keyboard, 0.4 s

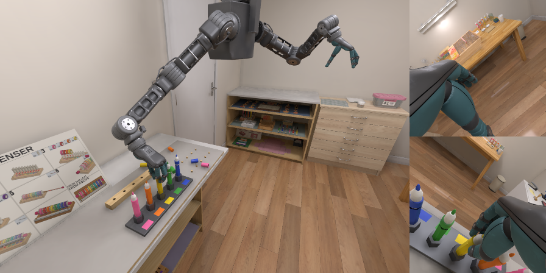R -183 445 570, 1 100 0, 91 -1 -42, 16, tips 15 29 125, 24 59 126, 6 60 126, -10 40 66. L 723 93 1053, 0 100 0, -81 0 58, 96, tips 15 12 123, 21 -106 124, 4 -106 125, -13 -107 122. Base. Camera 570, -1 43 90, 100 1 0

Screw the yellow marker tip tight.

R> f1 e36 x16 thumb 2 19 -5 index -2 -9 -2 middle 0 -3 -2 ring 0 0 -2
